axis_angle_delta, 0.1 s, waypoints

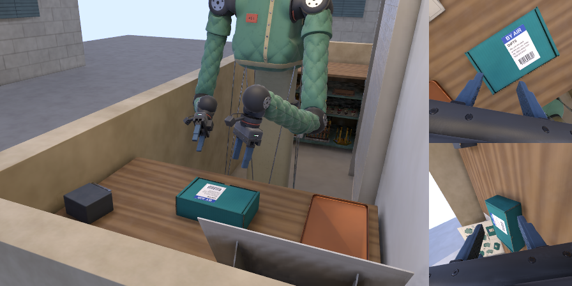R 705 0 157, 81 27 -53, -53 -7 -85, 60. L 852 264 212, 17 -13 -98, -62 -79 0, 60. Base. Camera 1795 709 709, -80 -46 -39, -51 86 2

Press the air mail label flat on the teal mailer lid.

done
